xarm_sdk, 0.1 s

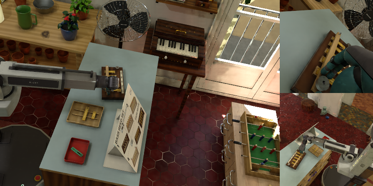R 674 107 70, 1 0 -100, 3 100 0, 34, tips 15 23 122, 24 72 123, 6 72 123, -9 32 78, -19 32 70. Base. Camera 529 -1178 1584, 17 63 -75, 98 -10 14
arm.set_servo_cartesian([673.6, 107.3, 70.4, -179.8, 0.7, 178.2])
arm.set_gripper_position(308)
arm.move_thumb(15.1, 23.1, 121.9)
arm.move_index(23.6, 71.7, 122.9)
arm.move_middle(6.0, 71.9, 122.5)
arm.move_ring(-8.6, 31.6, 77.6)
arm.move_little(-18.7, 32.1, 70.2)
base.move(0.0, 0.0, 0.0)

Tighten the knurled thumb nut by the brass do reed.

arm.set_servo_cartesian([674.3, 107.6, 70.8, -180.0, 0.0, 189.3])
arm.move_thumb(14.4, 22.6, 121.7)
arm.move_index(23.6, 72.3, 122.9)
arm.move_middle(6.0, 72.2, 123.0)
arm.move_ring(-8.4, 31.3, 76.8)
arm.move_little(-17.9, 32.4, 69.9)
base.move(0.1, 0.1, 0.0)
